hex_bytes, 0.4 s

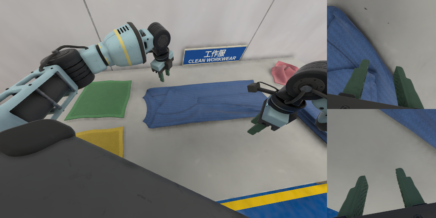R 337 366 204, 1 100 0, 62 -1 78, 44. L 8 361 502, 12 97 20, 60 -23 77, 39. Base. Head 22 52. Camera 1255, 0 79 61, 100 0 0

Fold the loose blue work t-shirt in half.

AD663583680C80E9C498A87374A81087D7CE9CA9DD800800800800800
